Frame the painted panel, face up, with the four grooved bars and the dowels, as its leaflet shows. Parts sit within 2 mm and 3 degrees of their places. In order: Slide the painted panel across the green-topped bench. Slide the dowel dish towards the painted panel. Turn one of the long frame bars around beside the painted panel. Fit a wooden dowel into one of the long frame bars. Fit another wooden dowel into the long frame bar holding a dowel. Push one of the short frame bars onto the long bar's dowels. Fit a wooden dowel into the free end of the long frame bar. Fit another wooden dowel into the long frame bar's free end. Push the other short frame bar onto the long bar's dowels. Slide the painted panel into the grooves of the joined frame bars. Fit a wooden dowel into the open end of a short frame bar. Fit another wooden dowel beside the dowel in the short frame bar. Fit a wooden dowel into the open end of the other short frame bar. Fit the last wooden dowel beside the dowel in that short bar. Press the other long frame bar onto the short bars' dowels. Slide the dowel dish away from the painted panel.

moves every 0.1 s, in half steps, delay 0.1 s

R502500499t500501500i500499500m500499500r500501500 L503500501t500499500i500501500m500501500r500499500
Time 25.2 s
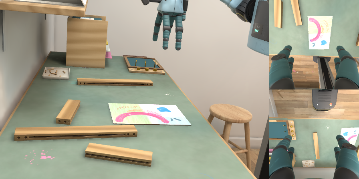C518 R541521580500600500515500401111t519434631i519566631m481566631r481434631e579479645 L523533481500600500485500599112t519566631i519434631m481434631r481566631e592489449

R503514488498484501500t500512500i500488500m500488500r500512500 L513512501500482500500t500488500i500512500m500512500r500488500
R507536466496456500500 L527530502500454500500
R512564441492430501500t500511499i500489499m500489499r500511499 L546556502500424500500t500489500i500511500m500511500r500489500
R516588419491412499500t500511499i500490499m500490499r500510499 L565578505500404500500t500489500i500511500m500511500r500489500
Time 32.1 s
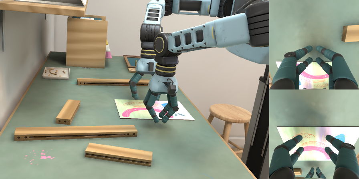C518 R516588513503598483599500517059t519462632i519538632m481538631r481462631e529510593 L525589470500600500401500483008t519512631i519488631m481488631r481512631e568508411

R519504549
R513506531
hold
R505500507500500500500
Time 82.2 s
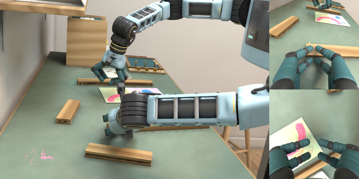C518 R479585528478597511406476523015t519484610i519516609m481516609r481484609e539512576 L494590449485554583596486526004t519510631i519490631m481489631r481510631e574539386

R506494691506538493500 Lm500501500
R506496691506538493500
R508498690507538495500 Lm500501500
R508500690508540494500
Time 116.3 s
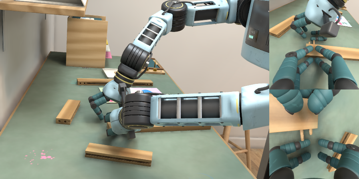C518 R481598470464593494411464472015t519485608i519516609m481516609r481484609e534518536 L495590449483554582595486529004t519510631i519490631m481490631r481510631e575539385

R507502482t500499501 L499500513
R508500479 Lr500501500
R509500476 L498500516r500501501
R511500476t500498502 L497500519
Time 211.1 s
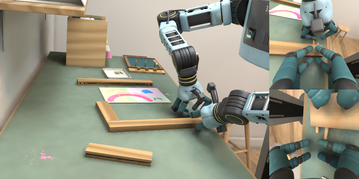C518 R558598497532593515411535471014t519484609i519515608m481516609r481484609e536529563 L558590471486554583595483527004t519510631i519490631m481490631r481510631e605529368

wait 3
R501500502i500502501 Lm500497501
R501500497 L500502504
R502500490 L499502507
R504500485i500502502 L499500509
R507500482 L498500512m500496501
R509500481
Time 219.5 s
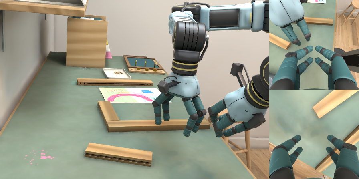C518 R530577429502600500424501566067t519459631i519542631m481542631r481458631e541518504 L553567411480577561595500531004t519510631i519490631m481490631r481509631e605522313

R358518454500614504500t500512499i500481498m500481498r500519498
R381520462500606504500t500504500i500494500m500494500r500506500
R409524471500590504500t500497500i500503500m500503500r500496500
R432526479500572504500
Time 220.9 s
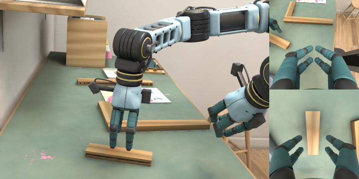C518 R497583418500600500511500599061t519461631i519539631m481539631r481461631e542520480 L553567411480576561595500531004t519510631i519490631m481490631r481509631e605522313

R492544497
R498542501
R503538501500500500500
R503526503
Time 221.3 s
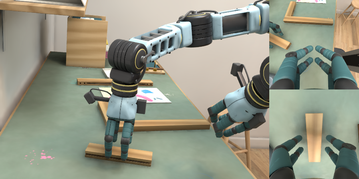C518 R495590417500600500512500599061t519461631i519539631m481539631r481461631e544523476 L553568411480576561595500531004t519510631i519490631m481490631r481509631e605522313

hold
hold
hold
hold
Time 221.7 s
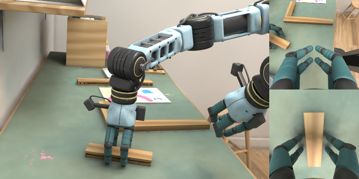C518 R496593417500600500512500599061t519461631i519539631m481539631r481461631e544524475 L553567411480576561595500531004t519510631i519490631m481490631r481509631e605522313

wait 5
Rt500512500i500488500m500488500r500512500
hold
Rt500512500i500488500m500488500r500512500
Rt500504499i500493499m500493499r500507499
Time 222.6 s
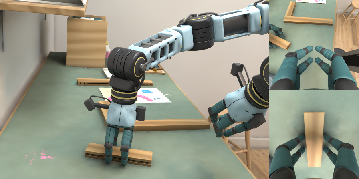C518 R496594417500600500512500599045t519470631i519531631m481531631r481469631e544524475 L553567411480576561595500531004t519510631i519490631m481490631r481509631e605522313

Rt500514495i500478493m500478493r500522493
Rt500526490i500462483m500462483r500537483
Rt500531486i500454474m500455474r500545475
Rm500455474r500543475
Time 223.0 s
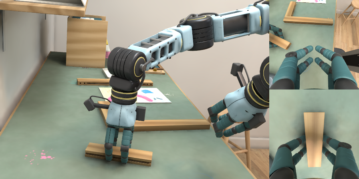C518 R496594417500600500512500599035t519475630i519527631m481527631r481475630e544524475 L553568411480576561595500531004t519510631i519490631m481490631r481509631e605522313

hold
hold
R503486503r500542476
R506474504
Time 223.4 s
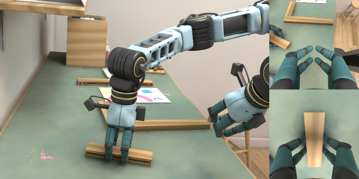C518 R496594417500600500512500599034t519476630i519527631m481526631r481475630e544524475 L553567411480576561595500531004t519510631i519490631m481490631r481509631e605522313

R523456514
R546446526500504500500
R580444544500522500500
R608450560500542500500
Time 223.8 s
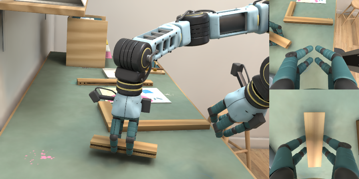C518 R499587418500600500513500599034t519476630i519527631m481526631r481475630e542522480 L553568411480576561595500531004t519510631i519490631m481490631r481509631e605522313

R631460572499560498500
R644468578499568498500
R650476581501570497500
R652482581501570497500
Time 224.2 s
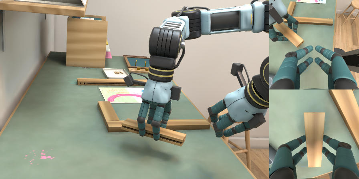C518 R518581429498600499542502591034t519476630i519527631m481526631r481475630e541521500 L553567411480576561595500531004t519510631i519490631m481490631r481509631e605522313

R652488581500570496500
R647492579500572496500
R635494573500570496500
R619498564501570497500
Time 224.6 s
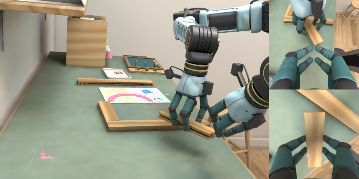C518 R541579441499600499572502569034t519476630i519527631m481526631r481475630e544523516 L553567411480576561595500531004t519510631i519490631m481490631r481509631e605522313

R596502550501574497500
R576506539501576497500
R550506524501560497500
R528504514
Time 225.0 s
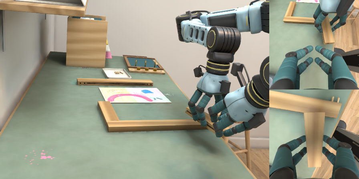C518 R556580449499600499593501536034t519476630i519527631m481526631r481475630e549526524 L553567411480576561595500531004t519510631i519490631m481490631r481509631e605522313

hold
hold
hold
hold
hold
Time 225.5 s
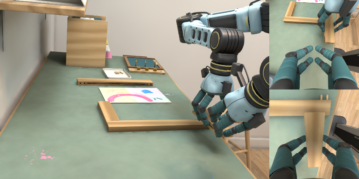C518 R558580450500600500597500526034t519476630i519527631m481526631r481475630e550527526 L553567411480576561595500531004t519510631i519490631m481490631r481509631e605522313

hold
hold
R502500499
hold
Rt500528488i500455473m500455473
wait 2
B500497500
B500487500
B501473499
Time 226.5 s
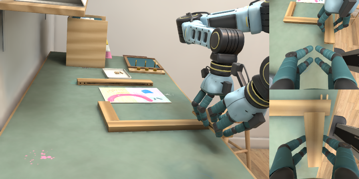C518 R558580450500600500597500526034t519475630i519526631m481526631r481475630e549527526 L553567411480576561595500531004t519510631i519490631m481490631r481509631e605522314

B501459499
B501448499
B501441499
B501437498
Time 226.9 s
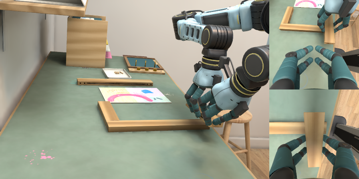C518 R555580468500600500597500526034t519475630i519526631m481526631r481475630e548527541 L550567430480576561595500531004t519510631i519490631m481490631r481509631e602522329

B501437498
B501439499
B501446499
B500456499
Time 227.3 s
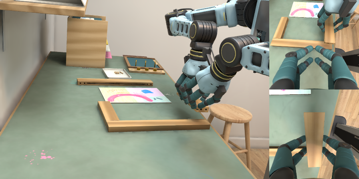C518 R552580494500600500597500525034t519475630i519526631m481526631r481475630e544527567 L546567456481577561595500531004t519510631i519490631m481490631r481509631e598522354

B500469499
B500483499
hold
hold
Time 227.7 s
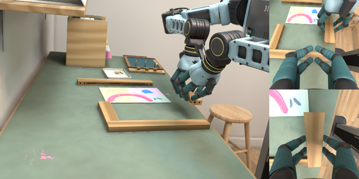C518 R550580506500600499597500525034t519475630i519526631m481526631r481475630e542527581 L544567468481577561595500530004t519510631i519490631m481490631r481509631e596522369

hold
hold
hold
R503522503 L507504497514502496500
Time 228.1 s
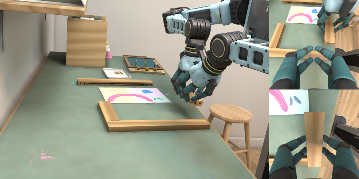C518 R550580505500600500597500525034t519475630i519526631m481526631r481475630e542527581 L544568467481576562595500530004t519510631i519490631m481490631r481509631e596522368

R506542498 L517516484527502493500
R506554493500498500500 L548548480537502491500
R507554491 L575578483540500492500
R506546493 L586596493536500493500
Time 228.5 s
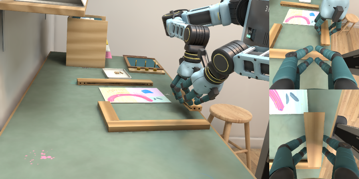C518 R550586504500600500597500525034t519475630i519526631m481526631r481475630e543529581 L548571465485568572596492528004t519510631i519490631m481490631r481509631e601521367

R506540493 L580596503530500494500
R503530497 L556584509522500495500
R501522497 L534568514515500496500
L515546515
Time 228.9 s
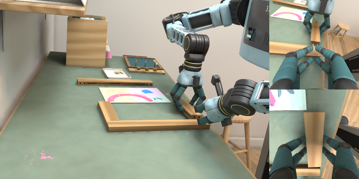C518 R551592503500600500597500526034t519475630i519526631m481526631r481475630e543532579 L559584465486557581595485527004t519510631i519490631m481490631r481509631e610522366

R503506501 L504526515
L501516513
L501512506
L502508504
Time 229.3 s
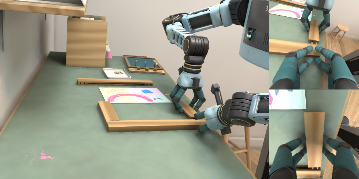C518 R551594503500600500597500526034t519475630i519526631m481526631r481475630e543533579 L560590468487554583595483526004t519510631i519490631m481490631r481509631e609526367

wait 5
Lm500498501
Lm500498502
hold
hold
R501500497 Lm500497502
R502500495
R502500490
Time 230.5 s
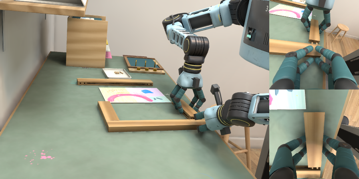C518 R551594503500600500597500526034t519475630i519526631m481526631r481475630e544533579 L560590468487554583595483526004t519510631i519490631m481491631r481509631e608527367

R505500487
R504500485
R506498484 Lm500496501
R506498482
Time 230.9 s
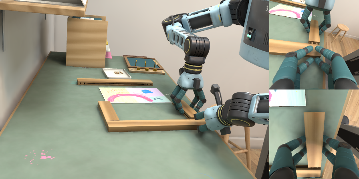C518 R551594502500600500597500526034t519475630i519526631m481526631r481475630e543534577 L560590468487554583595483526004t519510631i519490631m481491631r481509631e608527367

R507498480 Lm500496502r500501501
Lm500496502
Lr500502501
hold
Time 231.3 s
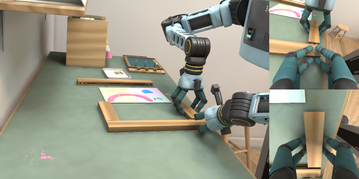C518 R552594500501600501597499526034t519475630i519526630m481526630r481475630e542534575 L560590467487554583595483526004t519510631i519490631m481491631r481509630e609526367

Rt500528489r500543475 Lm500495502
hold
Lr500502502
Lm500495503
Lr500503502
Lm500494503
hold
Rt500522493i500464483m500464483r500535484
R501498497t500508498i500487496m500487496r500513496 Lr500504502
R500496504t500499500i500501500m500501500r500499500
Rt500497500i500503500m500503500r500497500 Lm500493503
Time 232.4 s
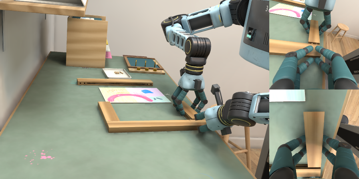C518 R552594500501600500597499526035t519474630i519526630m481526630r481474631e542534575 L560590467487554583595483526004t519510631i519490631m481491631r481509631e609526367

R498498510t500495500i500504500m500504500r500496500
R492498538t500494500i500506500m500506500r500493500
R483498572500502500500 Lm500492503
R480498600r500496500
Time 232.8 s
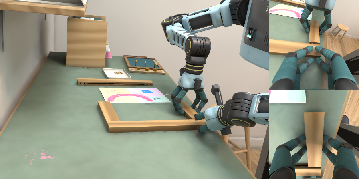C518 R552594501500600500597500526045t519469630i519531631m481531631r481470631e543534577 L560590467487554583595483526004t519510631i519490631m481491631r481511632e609527367

R476498612
R476498617t499499501 Lm500491503r500501500
R476496611
R483496581 Lm500491503
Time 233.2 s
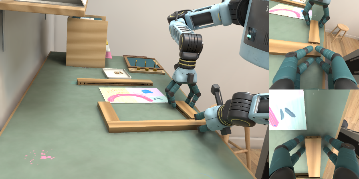C518 R548593517500600499597500525051t519466631i519534631m481534631r481466631e551529593 L560590467487554583595483526004t519510631i519490631m481491631r481512632e609527367

R492498547 Lm500491503r500500499
Lm500491503
Lm500491503
R501500502 Lr500499500
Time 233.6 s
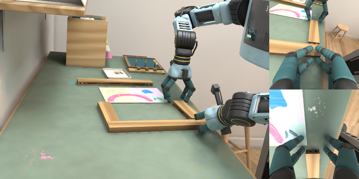C518 R546593527500600499597500525052t518466631i519534631m481534631r481466631e558525602 L560590468487554583595483526004t519510631i519490631m481491631r481511631e608527367

hold
Rt500506500i500494501m500494501r500506501 Lm500490503
Rt500512500i500488501m500488501r500512501 Lr500499500
Rt500512499i500488500m500488500r500512500
Rt500513500i500488500m500488500r500513500 Lr500499500
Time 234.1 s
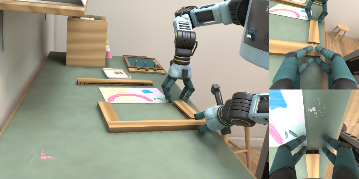C518 R546593527500600500597500525041t518471631i519529631m481529631r481471631e558524602 L560590468487554583595483526004t519510631i519490631m481490631r481511631e608527367

Rt500504500i500496500m500496500r500503500 Lm500490504
Rt500509498i500486496m500486496r500514496
Rt500504500i500495500m500495500r500505500
Ri500496500m500496500r500504500
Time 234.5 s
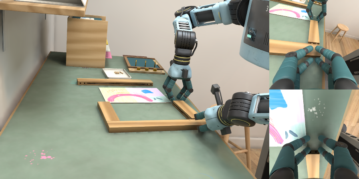C518 R546593527500600500597500525019t518482631i519518631m481518631r481482631e558525602 L560590468487554583595483526004t519510631i519490631m481490631r481510631e608527367

Rt500509497i500487495m500487495r500513495
Rt500501500i500500501m500500501r500501500
Rr500498501
Rt500496502r500494503
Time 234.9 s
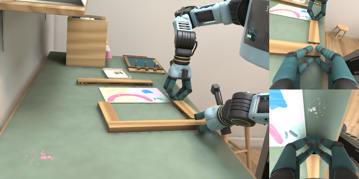C518 R546593527500600500597500525004t518489630i519510629m481510629r481491629e558525601 L560590468487554583595483526004t519510631i519490631m481491631r481510631e608527367

Ri500503501m500503501
Lm500489504
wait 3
R502500495 L500506504
R504500489 L499506507
R504500485 L499506509
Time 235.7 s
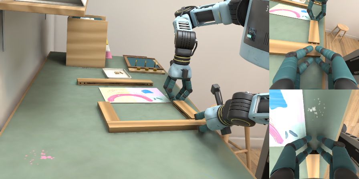C518 R546593527500600500597500525011t518486631i519514631m481514631r481487631e558525601 L560590468487554583595483526004t519510631i519490631m481491631r481510631e608527367

R504500485 L498506512
R506500482e483500486 L498506512m500488504
R507500480r500499500 L499506513
R509500475 L498506516
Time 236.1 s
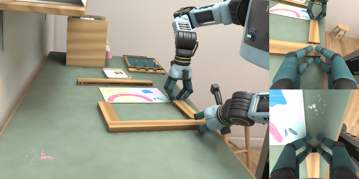C518 R546593526500600501597500525011t518486631i519514631m481514631r481487631e557525600 L560590468487554583595483526004t519510631i519490631m481491631r481510631e608527367

R508500473 L499506518
R509498475
Lm500487504r500501501
hold
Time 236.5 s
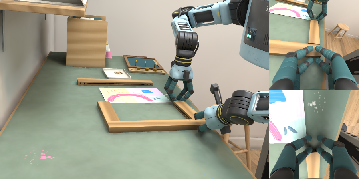C518 R546593524500600501597500525011t518486631i519514631m481514631r481487631e555525598 L560590468487555582595483526004t519510631i519490631m481491631r481510631e608527367

Rr500498500
hold
hold
Lm500488505
R507500480r500498501 L497506519r500502502
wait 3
Lm500488506r500503503
hold
Rr500497501
Lm500487505r500503502
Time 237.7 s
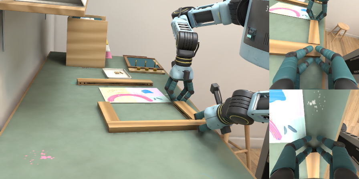C518 R547593524500600501597500525011t518486631i519514631m481514631r481486631e554525598 L560590468487556582595483526004t519510631i519490631m481490631r481509631e608527367

hold
Rm500499501
Lr500504502
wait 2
L496506521
R505500481 L497506523m500486505
L495508524
Rm500500499 L496508526r500504502
Rr500497501
L495508528r500504502
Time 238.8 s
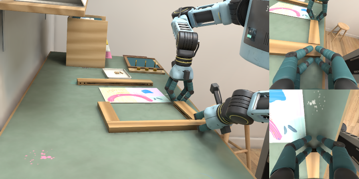C518 R547593524500600501597500525011t518486631i519514631m481514632r481486631e554525598 L560590468487556582595483526004t519510631i519490631m481491631r481510631e608527367

Lm500485505
hold
hold
hold
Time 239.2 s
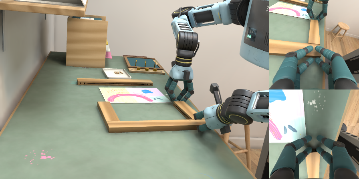C518 R547593524500600502597500525011t518486631i519514631m481514631r481486631e554525598 L560590468487556582595483526004t519510631i519490631m481491631r481510631e608527367

Rm500501500 Lm500484505r500504503
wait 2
Lm500484506
L495508528
hold
Rm500500501
R507498480 L496508530
Lm500483506
L494508531
Lr500505504
R507500480 L494510533
Rm500501500
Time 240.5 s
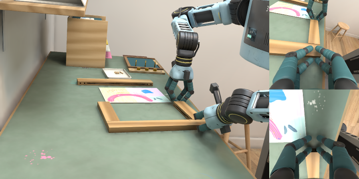C518 R547593524500600502597500525011t518486631i519514631m481514631r481486631e554525598 L560590468488557582595483526004t519510631i519490631m481490631r481509631e607527367

Rr500497501 Lm500483506
R498500501500500500500 L498500501500500500500r500506504
Lm500482506r500507504
hold
R502500499 Lr500507502
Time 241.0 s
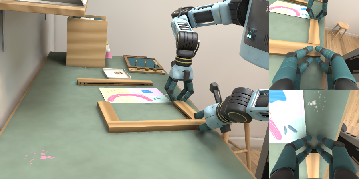C518 R546593524500600502597500525011t518486631i519514631m481514631r481486631e554525598 L560590468488558581595483526004t519510631i519490631m481490632r481509632e607527367

Rm500501500
Lm500484504r500506501
Lm500484503
R500500504 L499504503m500485503r500504500
R497500514r500499500 Lr500503500
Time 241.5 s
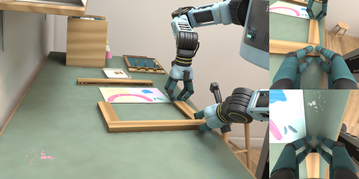C518 R546593524500600502597500525011t518486631i519514631m481514631r481485632e554525598 L560590468488557581595483526004t519510631i519490631m481489633r481513633e608526367

R492488523 L496488500498500501500r500502500
R484468524497500499500r500501500 L491460495493500503500m500486502r500500499
R480448524r500502499 L470428491483500507500r500496499
R478436520496500500500m500499500 L441402488474502511500m500497500r500496499
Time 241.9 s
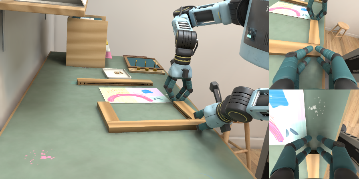C518 R545591527500600502597500525011t518486631i519514631m481515631r481484632e556524600 L559589467488558581595483526004t519510631i519490631m481480635r481515633e608526367

R483442516 L423394492464504513500m500510498
R489462509 L423400498459504515500m500513497r500498499
L442422501462502514500m500512497
L466452502
